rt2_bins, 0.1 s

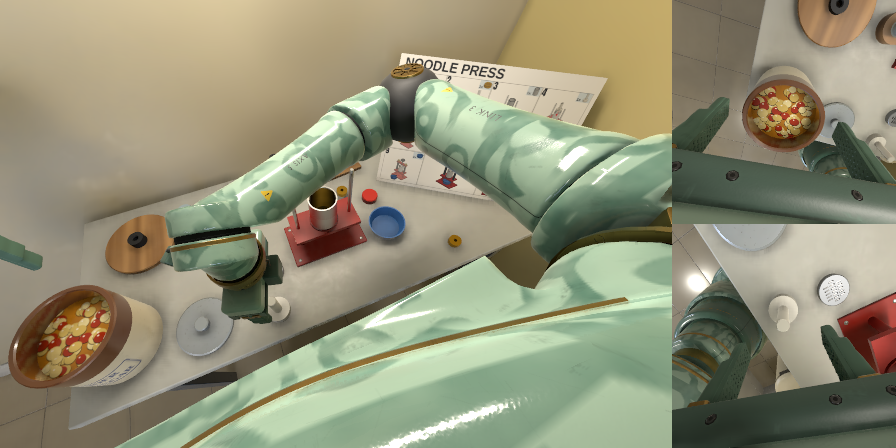R 285 28 140, -1 0 -100, 95 -32 0, 76. L 422 344 253, 0 1 -100, 0 -100 -1, 110. Base. Head -26 60. Camera 124 -29 584, 45 -22 -87, -43 -90 0

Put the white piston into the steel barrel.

0 128 128 122 128 128 128 80 128 128 128 128 128 128 0 128 128 128 128 128
